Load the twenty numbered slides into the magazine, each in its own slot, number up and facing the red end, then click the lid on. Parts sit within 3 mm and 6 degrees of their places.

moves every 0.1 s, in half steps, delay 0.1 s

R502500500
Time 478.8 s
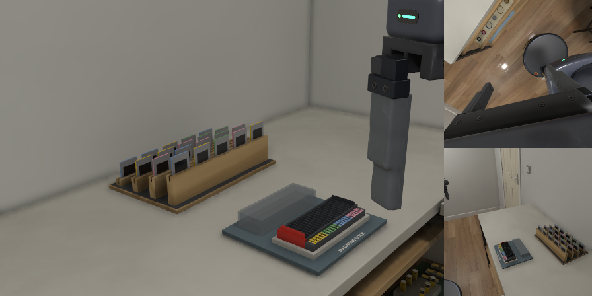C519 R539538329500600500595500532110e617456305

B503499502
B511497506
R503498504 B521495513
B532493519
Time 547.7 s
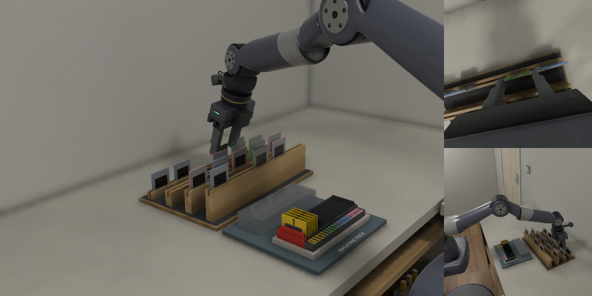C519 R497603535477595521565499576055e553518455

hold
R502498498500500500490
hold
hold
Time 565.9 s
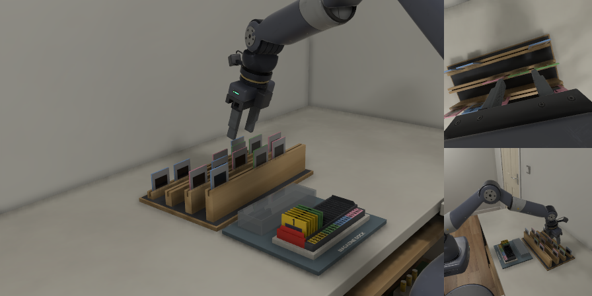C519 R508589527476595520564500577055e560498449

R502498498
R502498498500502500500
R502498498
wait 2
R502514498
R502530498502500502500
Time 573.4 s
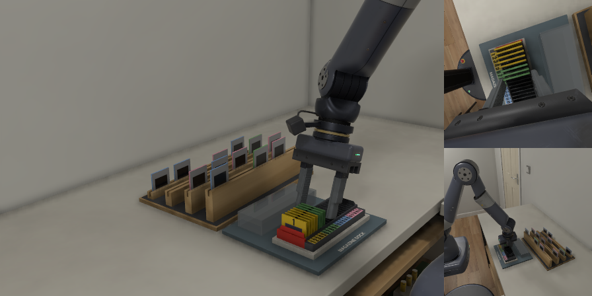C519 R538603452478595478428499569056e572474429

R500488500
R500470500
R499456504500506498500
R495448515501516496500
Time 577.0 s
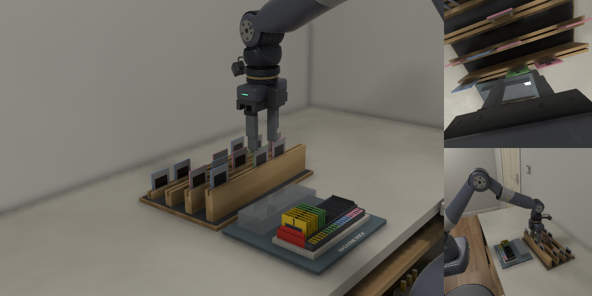C519 R518587496500600501565500576056e561484436

R502520498
R502506498
hold
R502498500500500500490
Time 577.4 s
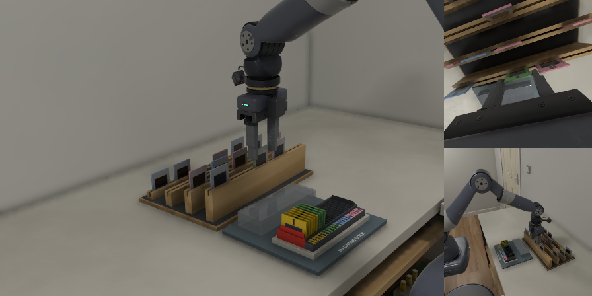C519 R518591496500600501565500576056e560486437

hold
hold
hold
R502496500
R502480500
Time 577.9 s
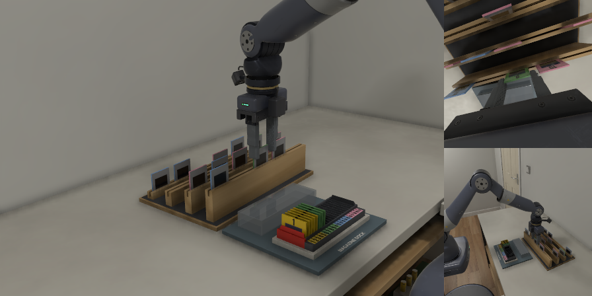C519 R518591496500600501565500576049e560486437

R504464497500498500500
R508456486500488500500
R512456477500478500500
R515466469500470500500
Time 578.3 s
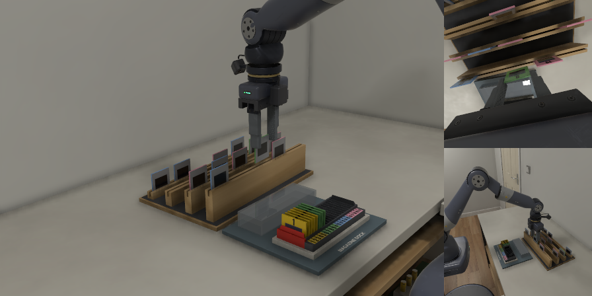C519 R519585495500600501562500579049e562483435

R518480464498466500500
R520490462498462500500
R520494462500462500500
R520496462500462500500
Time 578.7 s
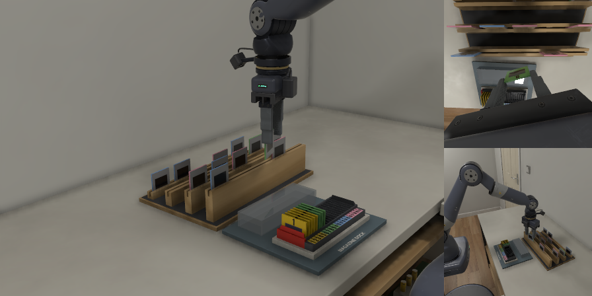C519 R522580488499600500540500591049e565477429

R520498462500464500500
R520500464500464500500
R520500464500462500500
R520502464498464498500
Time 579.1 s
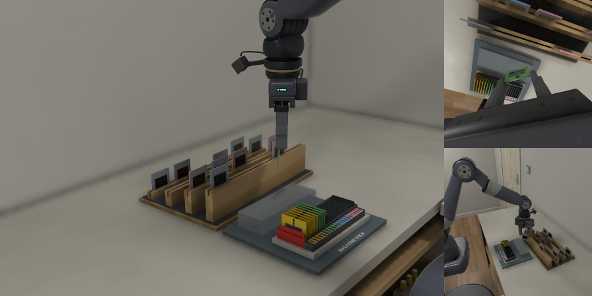C519 R526580480499600501513499599049e568472424

R520504462500464498500
R520506462500464500500
R520506462500462500500
R518506464500462500500
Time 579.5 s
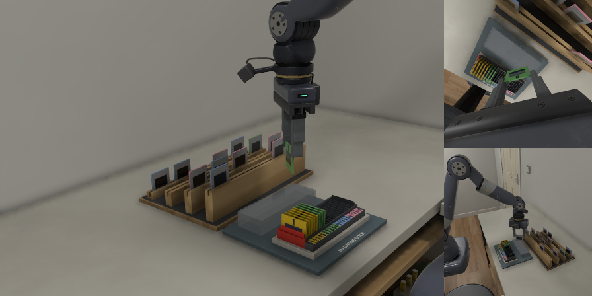C519 R531581471500600500482500598049e571469419

R518508462498462500500
R520508462498464500500
R520510464500464500500
R520512464500464500500
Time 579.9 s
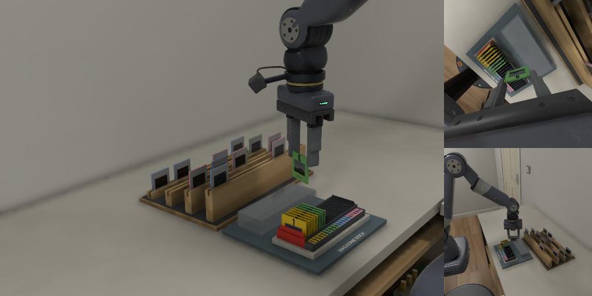C519 R534583462500600500455500589049e573466415

R518514464500464500500
R516514467500468500500
R515514473500474500500
R511514482500480500500
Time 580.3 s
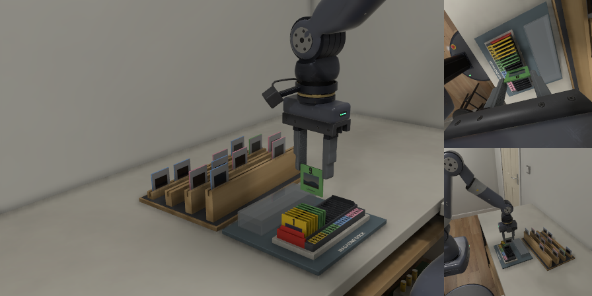C519 R538586455500600500434500575049e574465412

R508512488500486500500
R505508493
hold
hold
